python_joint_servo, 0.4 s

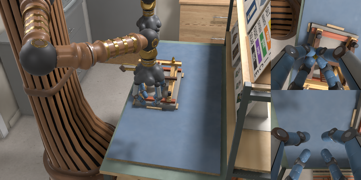R joints 69 87 -105 123 79 -79 10, 546 -338 220, 0 0 -100, 71 71 0, 42, tips 0 -31 178, 30 0 179, 0 30 179, -31 0 179. L joints 44 93 -113 135 75 -72 -26, 454 130 213, 0 0 -100, 49 87 0, 7, tips 0 13 179, 14 0 178, 0 -14 179, -13 0 178. Torso joints 510. Base. Camera 759 -1334 1052, -21 76 -61, 97 22 -5
right.servo_j([1.208, 1.515, -1.836, 2.141, 1.373, -1.379, 0.174])
right.gripper.move(0.042)
right.move_thumb(0.000, -0.031, 0.178)
right.move_index(0.030, 0.000, 0.179)
right.move_middle(0.000, 0.030, 0.179)
right.move_ring(-0.031, 0.000, 0.179)
left.servo_j([0.760, 1.625, -1.969, 2.357, 1.315, -1.255, -0.459])
left.gripper.move(0.007)
left.move_thumb(0.000, 0.013, 0.179)
left.move_index(0.014, 0.000, 0.178)
left.move_middle(0.000, -0.014, 0.179)
left.move_ring(-0.013, 0.000, 0.178)
torso.move(0.510)
base.move(0.000, 0.000, 0.000)

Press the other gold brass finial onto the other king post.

right.servo_j([1.209, 1.517, -1.833, 2.144, 1.374, -1.380, 0.175])
right.move_index(0.031, 0.000, 0.179)
right.move_middle(0.000, 0.031, 0.179)
left.servo_j([0.523, 1.643, -1.859, 2.266, 1.436, -1.298, -0.557])
left.gripper.move(0.000)
left.move_thumb(0.000, 0.006, 0.175)
left.move_index(0.006, 0.000, 0.173)
left.move_middle(0.000, -0.005, 0.174)
left.move_ring(-0.005, 0.000, 0.174)
torso.move(0.509)
